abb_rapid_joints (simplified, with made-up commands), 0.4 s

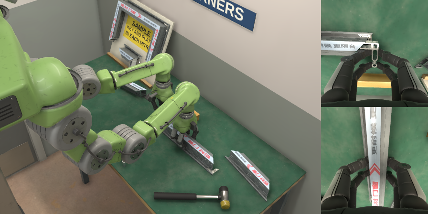R joints -10 20 24 54 139 120 149, 579 -106 23, 0 0 -100, 100 1 0, 14, tips 18 -15 146, 18 16 146, -18 16 146, -18 -15 146. L joints -14 29 25 40 38 -115 -36, 610 67 42, 0 1 -100, -3 100 1, 7, tips 18 12 146, 18 -11 146, -18 -10 146, -18 11 146. Torso joints 791. Base. Camera -118 -808 1119, 47 57 -68, 77 -63 0
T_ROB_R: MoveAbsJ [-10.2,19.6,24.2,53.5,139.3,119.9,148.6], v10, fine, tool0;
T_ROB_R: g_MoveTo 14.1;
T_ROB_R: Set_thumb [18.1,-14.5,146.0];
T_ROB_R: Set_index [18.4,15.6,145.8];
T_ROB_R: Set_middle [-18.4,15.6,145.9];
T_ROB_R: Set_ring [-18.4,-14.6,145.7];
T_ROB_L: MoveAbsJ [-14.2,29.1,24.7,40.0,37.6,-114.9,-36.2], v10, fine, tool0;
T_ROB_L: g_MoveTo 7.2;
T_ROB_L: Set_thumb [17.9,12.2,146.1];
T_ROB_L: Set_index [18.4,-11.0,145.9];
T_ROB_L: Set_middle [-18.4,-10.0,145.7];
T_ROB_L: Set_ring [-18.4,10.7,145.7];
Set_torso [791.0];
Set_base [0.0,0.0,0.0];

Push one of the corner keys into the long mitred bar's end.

T_ROB_R: MoveAbsJ [-10.3,20.1,23.0,52.8,140.1,118.4,149.5], v20, fine, tool0;
T_ROB_R: g_MoveTo 0.0;
T_ROB_R: Set_thumb [17.8,11.7,132.1];
T_ROB_R: Set_index [19.4,-21.2,124.8];
T_ROB_R: Set_middle [-17.4,-21.3,124.9];
T_ROB_R: Set_ring [-18.4,21.5,124.8];
T_ROB_L: MoveAbsJ [-13.7,29.5,24.5,39.6,38.0,-114.9,-36.5], v10, fine, tool0;
T_ROB_L: g_MoveTo 7.4;
T_ROB_L: Set_thumb [18.0,13.6,146.1];
T_ROB_L: Set_index [18.4,-12.3,146.0];
T_ROB_L: Set_middle [-18.4,-11.2,145.8];
T_ROB_L: Set_ring [-18.4,11.8,145.8];
Set_base [-0.2,-0.1,0.0];
